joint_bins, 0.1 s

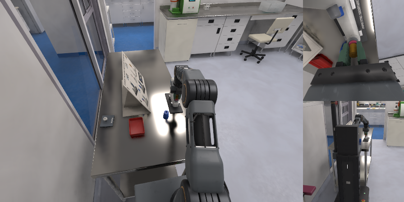R joints 12 52 65 0 63 0, 632 -123 113, 0 0 -100, -21 -98 0, 19. Torso joints 565. Base. Head -10 45. Camera 20 152 720, 70 -12 -71, -17 -99 0

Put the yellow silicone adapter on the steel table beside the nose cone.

128 126 128 128 130 128 0 128 128 128 128 128 128
